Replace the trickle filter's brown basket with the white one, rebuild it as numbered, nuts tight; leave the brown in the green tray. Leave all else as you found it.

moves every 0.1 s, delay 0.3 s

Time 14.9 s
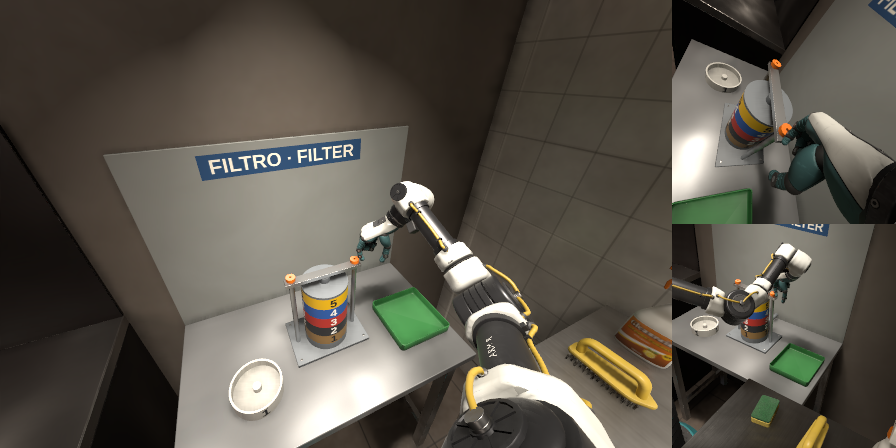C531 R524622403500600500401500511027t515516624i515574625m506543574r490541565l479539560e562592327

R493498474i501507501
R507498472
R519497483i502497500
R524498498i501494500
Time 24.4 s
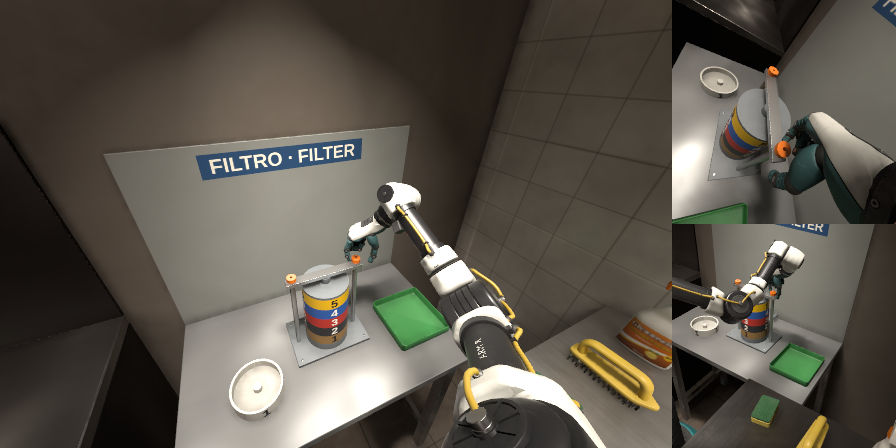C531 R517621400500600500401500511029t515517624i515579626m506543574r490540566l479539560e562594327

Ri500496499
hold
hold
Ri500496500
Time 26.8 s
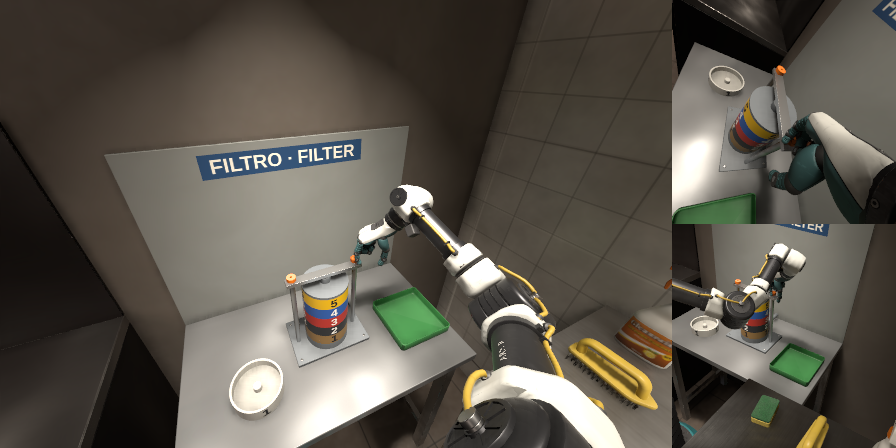C531 R526621399500600500401500511029t515516624i516578626m506543574r490540566l479539560e571590324

R477498497i499502500
R479498485i499505500
R487498483i500506500
R496498488i502500500
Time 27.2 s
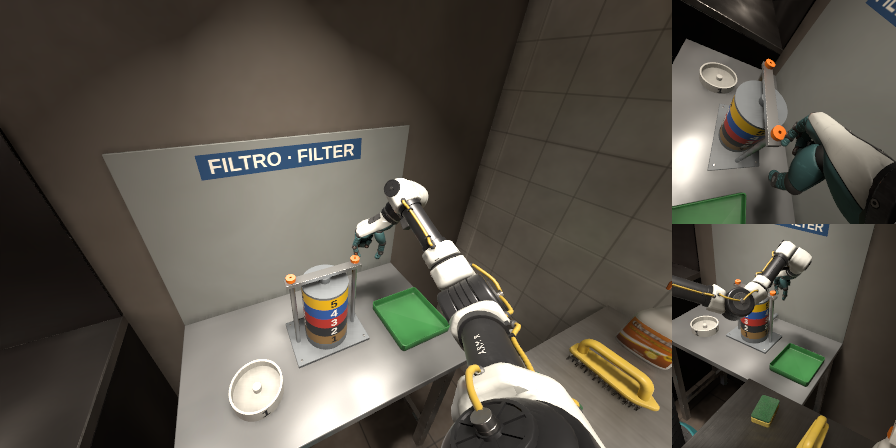C531 R521621404500600500401500512027t515516624i514573625m506543574r490540566l479539560e560593328

Ri501499500
Ri501498500
Ri500497500
hold
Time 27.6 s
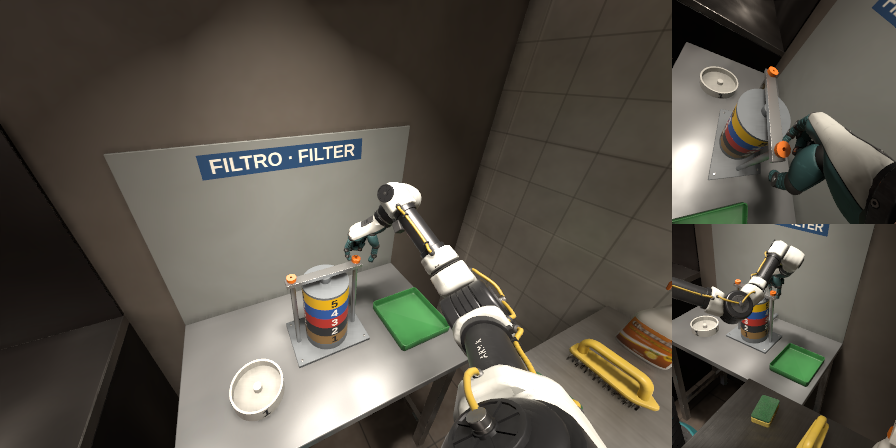C531 R517621400500600500401500511030t515517624i515580625m506543574r490540566l479539560e562594327

Ri500496500
hold
R501498497i500496500
R505499490
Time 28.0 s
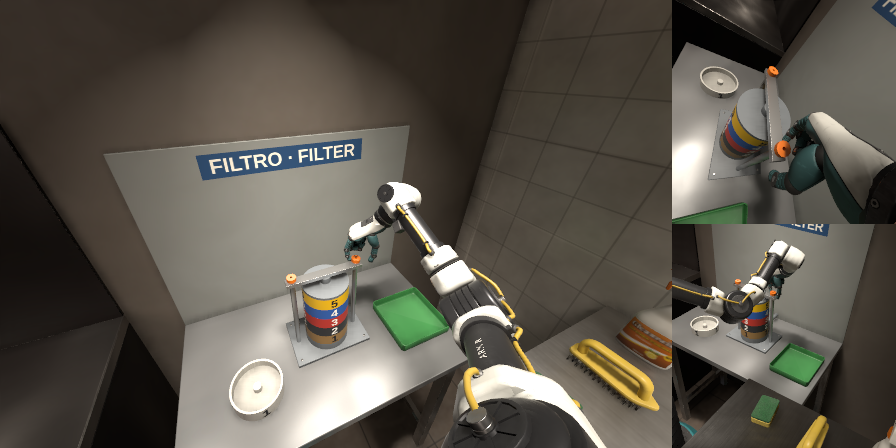C531 R517621400500600500401500511030t515517624i515579625m506543574r490540566l479539560e562594327

R511500483i501496500
R519499487i501494499
R524498497
R518498511
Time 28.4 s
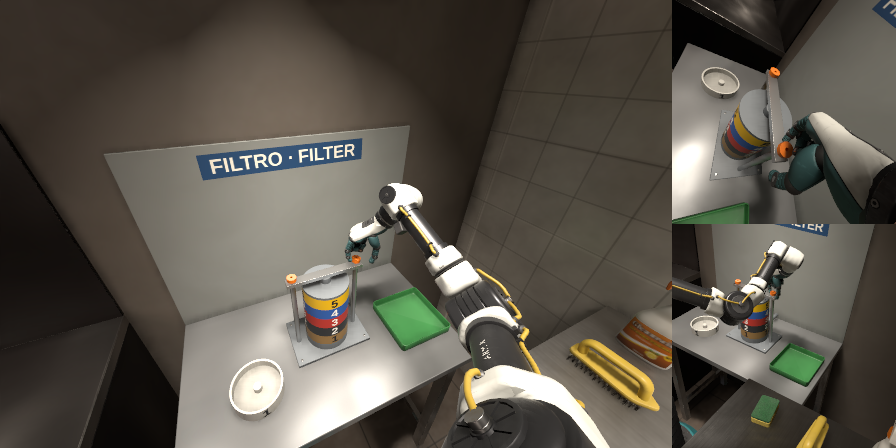C531 R519621397500600500401500511030t515517624i515580626m506543574r490540566l479539560e569593324

R506499520i499501500
R490499518i499503501
R479498512
R477498498
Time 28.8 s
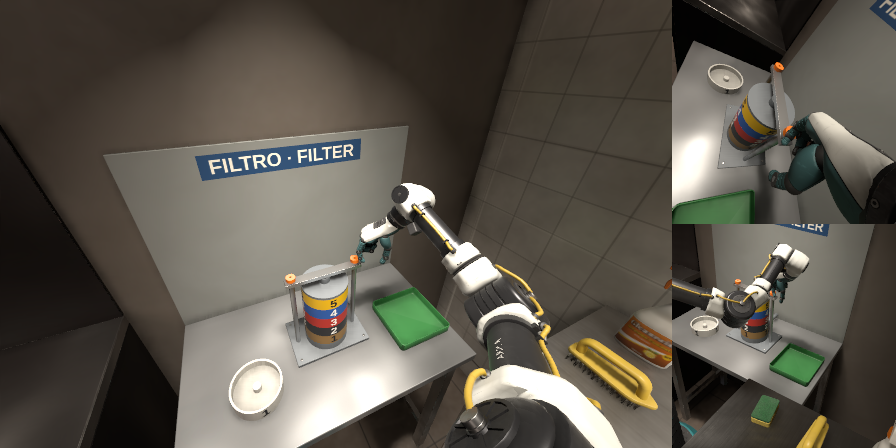C531 R526621401500600500401500511027t515517624i516574625m506543574r490540566l479539560e567591326

R480498485i500504500
R493498475
R508498474i502498500
R519498484i501496500
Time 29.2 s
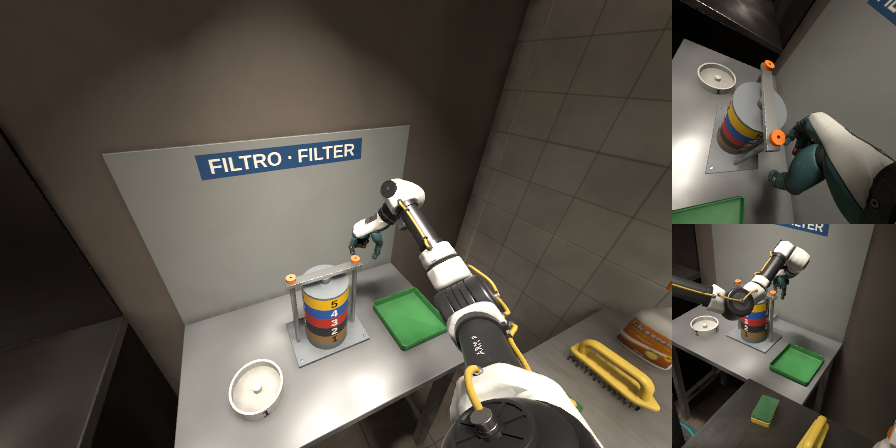C531 R518622402500600500401500511030t515517624i514580626m506543574r490540566l479539560e561594327

R523498498i501494500
R516499512i500497500
R506499521
R490499518i499500500
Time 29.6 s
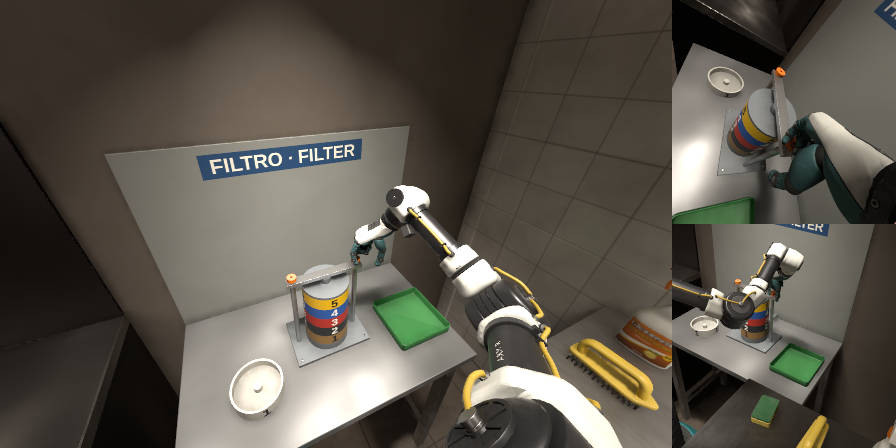C531 R524621397500600500401500511029t515517624i516578625m506543574r490540566l479539560e572590324

R479498511i499501500
R477498497
R480498485i500504500
R488498484i501503500
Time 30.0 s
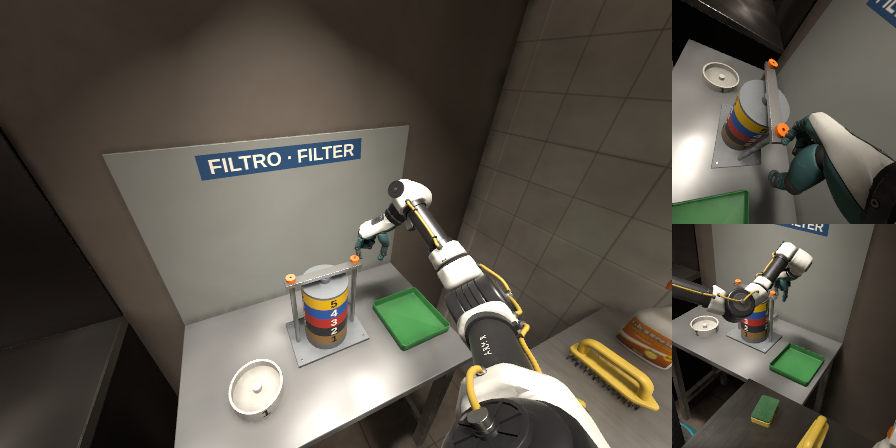C531 R523621404500600500401500511027t515516624i515574625m506543574r490540566l479539560e560592328

hold
R500499496i501499500
Ri501498500
hold
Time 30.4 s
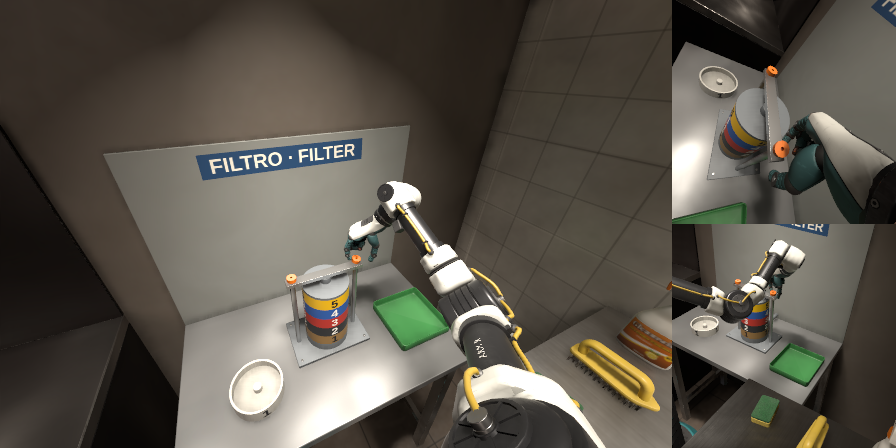C531 R517621401500600500401500511030t515517624i515579625m506543574r490540566l479539560e562594327

Ri500497500
Ri500496500
hold
hold
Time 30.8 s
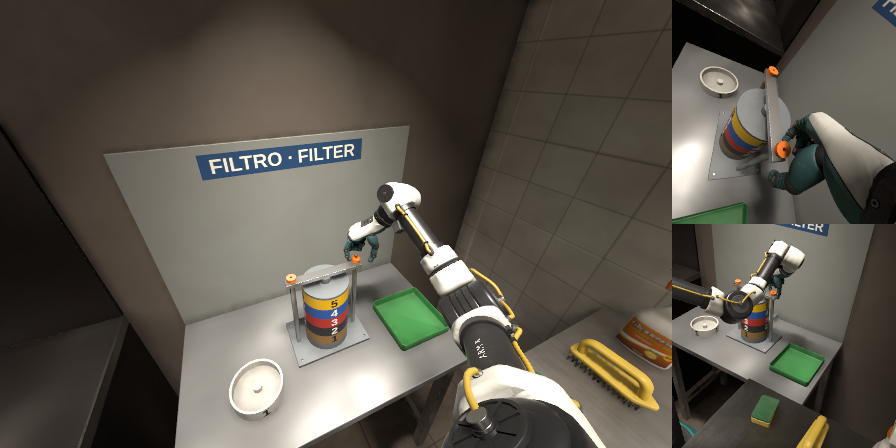C531 R517621400500600500401500511030t515517624i516579625m506543574r490540566l479539560e562594327

Ri500496500
hold
R504499495
R509499486
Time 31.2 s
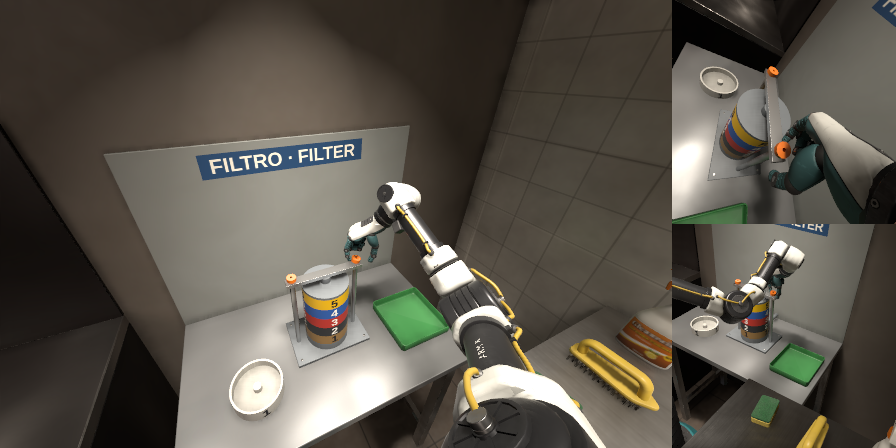C531 R517621400500600500401500511029t515517624i515579626m506543574r490540566l479539560e562594327

R515499483
R522498491i500493499
R522498505i499493499
R513499517i499498499
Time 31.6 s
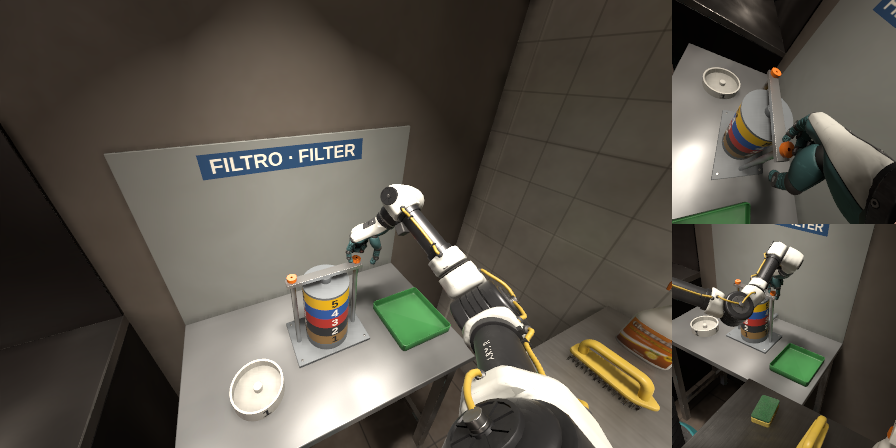C531 R521622396500600500401500511030t515517624i516579626m506543574r490540566l479539560e570592324

R498499520i500502500
R484498516i500503500
R477498505i500503501
R478498490
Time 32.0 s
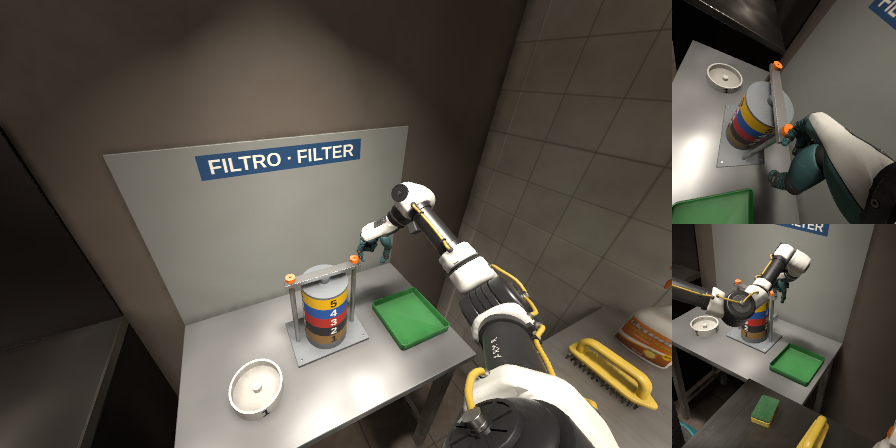C531 R526622402500600500401500511027t515517624i515574625m506543574r490540566l479539560e565591327

R486498479i500504501
R501498474i502499500
R514498479
R522498491i501494500
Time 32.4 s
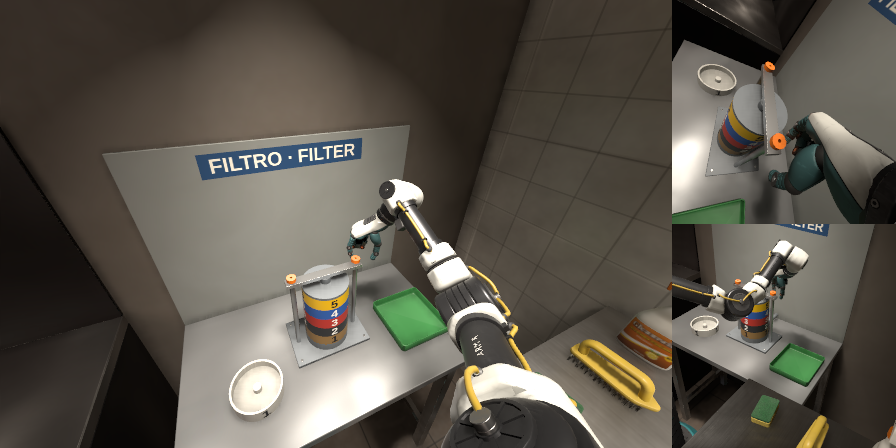C531 R518621400500600500401500511030t515517624i514581626m506543574r490540566l479539560e563594326

R521498505i500495500
R512499518
R498499520i499500500
R484499515
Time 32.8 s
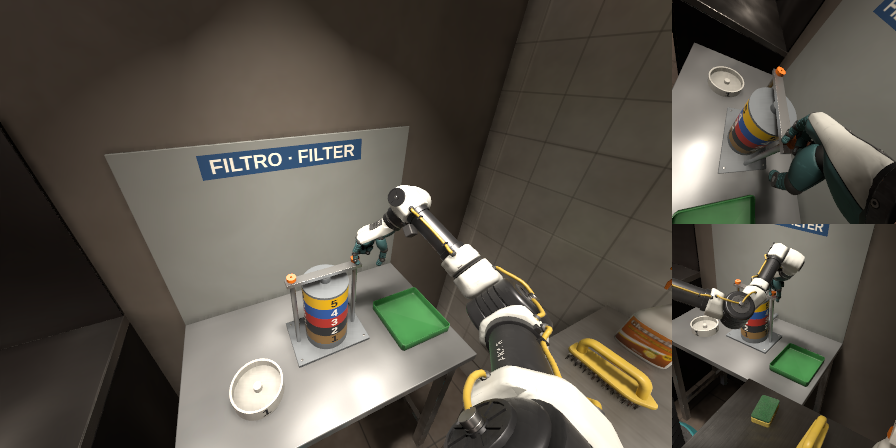C531 R525621398500600500401500511029t515516624i516577626m506543574r490540566l479539560e571590324

R478498504
R478498491i500503500
R483498484
R492498486i502500500
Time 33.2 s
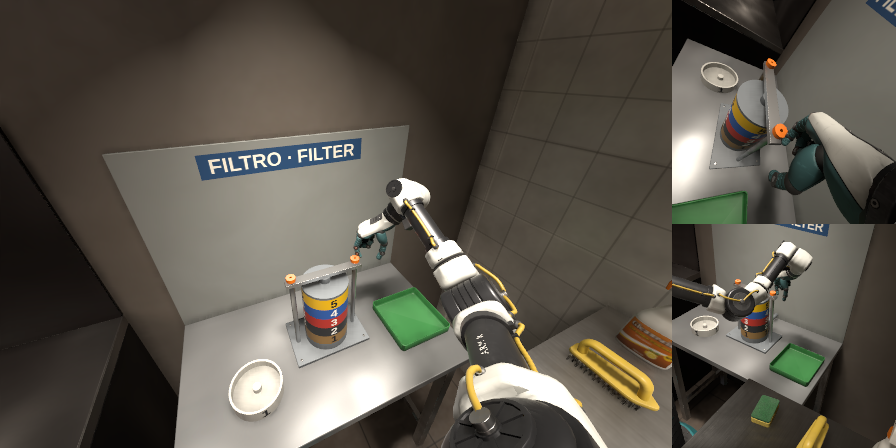C531 R522621404500600500401500511027t515517624i514575625m506543574r490540566l479539560e560592328

Ri501498500
hold
Ri500497499
hold
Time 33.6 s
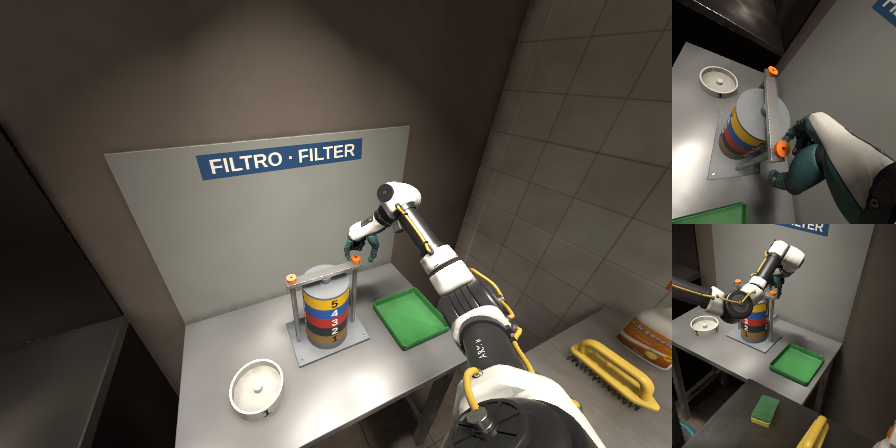C531 R517621401500600500401500511030t515517624i515580626m506543574r490540566l479539560e562594327

Ri500496499
Ri500496500
hold
Ri501496500
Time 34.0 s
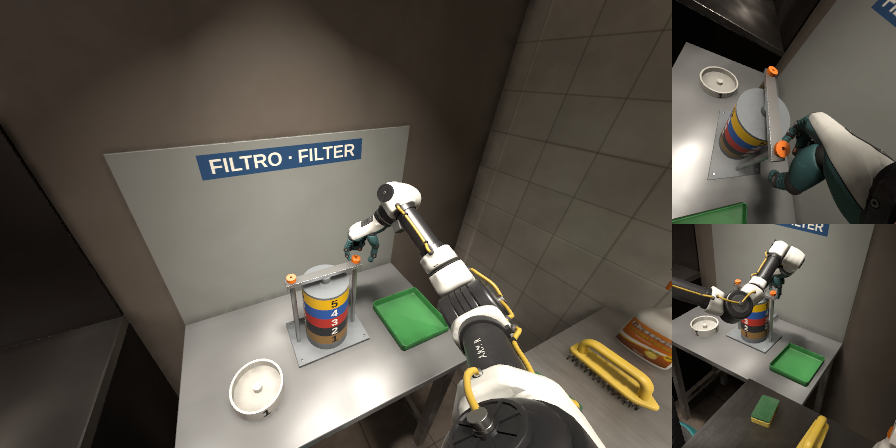C531 R517621401500600500401500511030t515517624i515579625m506543574r490540566l479539560e561594327

R505499491
R510499483i501495500
R518499485
R523499495i500493500
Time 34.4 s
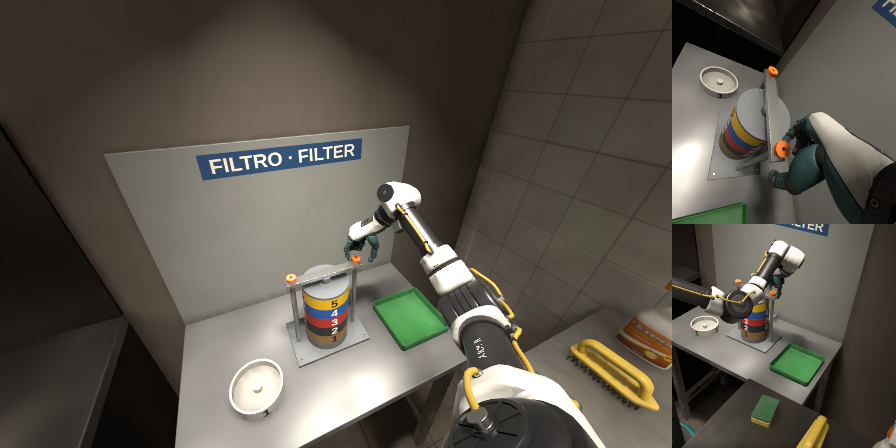C531 R518621400500600500401500511030t515517624i515580625m506543574r490540566l479539560e564594326

R519498509i499496500
R509498519i499501500
R494499519i499503500
R481499513
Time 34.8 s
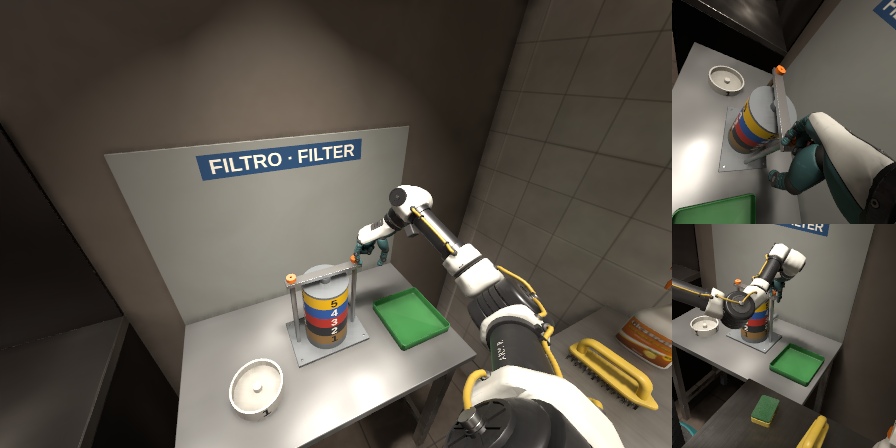C531 R525621398500600500401500511027t515517624i516574625m506543574r490540566l479539560e571590324

R477498501i500502500
R478498487i500504500
R490498477
R505498473
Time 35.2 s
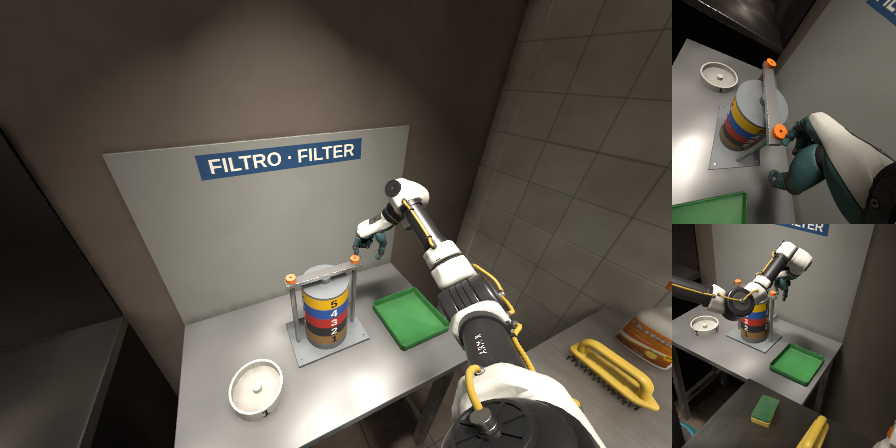C531 R521621404500600500401500511027t515517624i514575625m506543574r490540566l479539560e559593328

R517497482i501496500
R524498494i501494500
R519499509i500496500
R509499520
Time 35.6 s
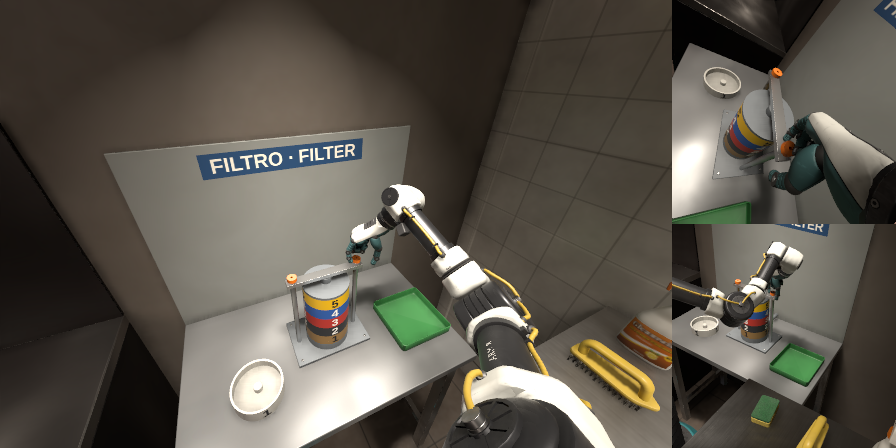C531 R521621397500600500401500511030t515517624i515580625m506543574r490540566l479539560e571591324

R493499520
R481498514i500501500
R477498500
R479498486
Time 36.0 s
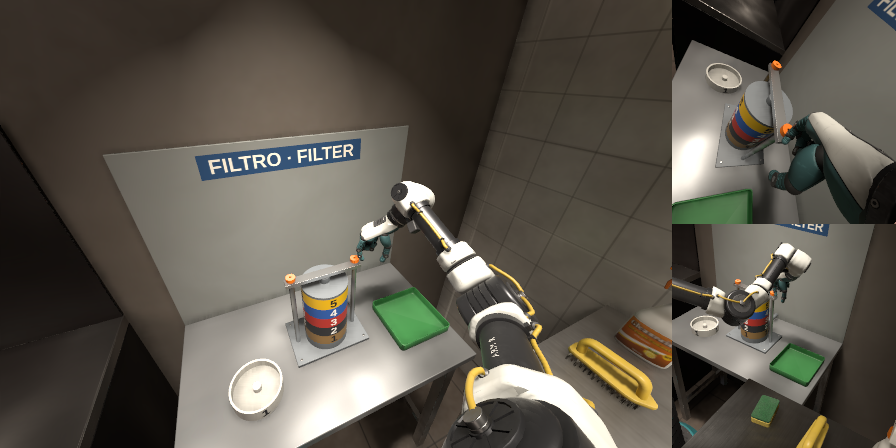C531 R525621403499600500401500511028t515516624i515576625m506543574r490540566l479539560e564591327

R487498483
hold
hold
hold
